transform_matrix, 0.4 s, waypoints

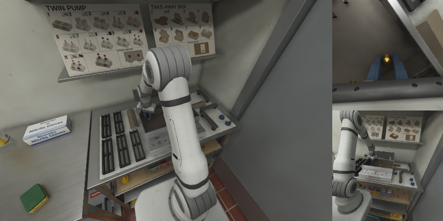R 553 45 960, 0 0 -100, 54 84 0, 23. Base. Camera 2 121 1542, 68 -25 -68, -35 -94 0
matrix: -0.839 0.544 0.002 0.553 0.544 0.839 -0.003 0.045 -0.004 -0.001 -1.000 0.960; gripper: 0.023
base: 0.000 0.000 0.000

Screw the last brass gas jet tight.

matrix: -0.905 -0.426 -0.001 0.553 -0.426 0.905 -0.002 0.045 0.001 -0.001 -1.000 0.961
